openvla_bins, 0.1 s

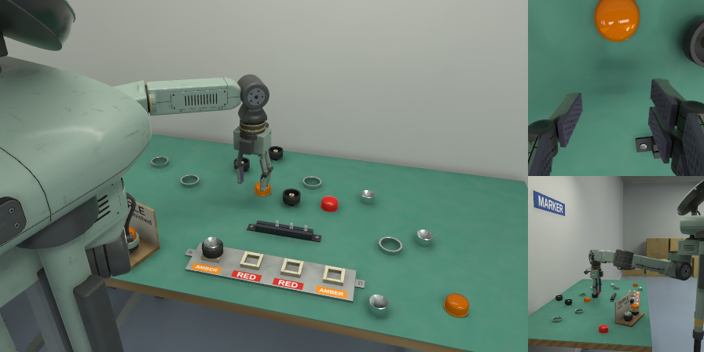R -30 10 1197, -1 86 52, 93 20 -32, 59. Base. Camera 716, 1 -85 -52

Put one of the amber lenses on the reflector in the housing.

133 125 140 128 129 128 126 128 128 128
